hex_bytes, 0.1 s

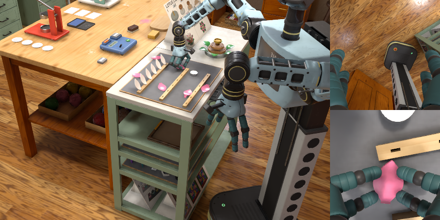R 115 1049 1821, 10 99 -8, -59 0 -81, 17, tips 19 -11 110, 19 22 110, -19 23 108, -19 -17 106. L 203 729 896, 0 100 0, -48 0 88, 112, tips 19 66 131, 19 -66 131, -19 -66 131, -19 66 131. Base. Camera 1918, 2 59 81, 100 -3 0

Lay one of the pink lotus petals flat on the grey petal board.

80380A7C6800800800FB4800800800800800800800800800800800800800800800800800800000800800800800800800800800800800800800800800800
